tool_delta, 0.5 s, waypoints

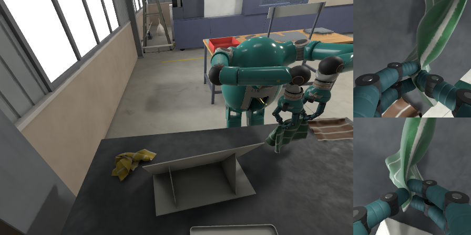R 428 526 583, 9 99 3, 61 -3 -79, 0, tips 0 -12 143, 12 2 145, -12 3 145. L 553 529 630, -5 100 -6, -61 2 79, 0, tips 0 12 144, 12 -1 145, -12 -1 144. Base. Camera 720, -5 61 79, 100 9 0

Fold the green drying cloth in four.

R503485502498499531500t500522488i500481489m500482490 L506478503498502531500t500476486i500520488m500517491
